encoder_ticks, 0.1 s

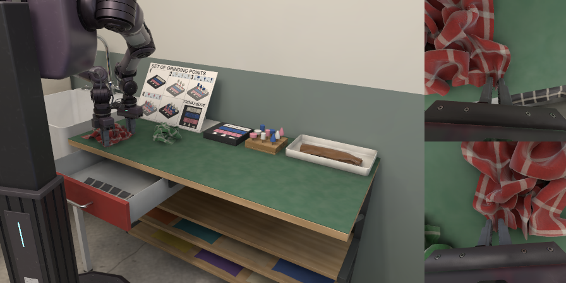R joints 68 -5 -112 33 -60 4 -34, 548 -30 834, 0 0 -100, 21 98 0, 11. L joints 57 15 -97 79 -68 -28 112, 387 17 834, 0 0 -100, -63 -78 0, 10. Torso joints 877. Base. Camera -856 -659 1404, 91 16 -38, 18 -98 2
2819,1986,768,2424,1363,2088,1664,11,2695,2214,945,2950,1278,1725,3319,10,877,0,0,2048

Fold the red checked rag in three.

2815,1980,766,2413,1365,2092,1661,11,2695,2215,944,2947,1280,1726,3316,10,876,0,0,2048
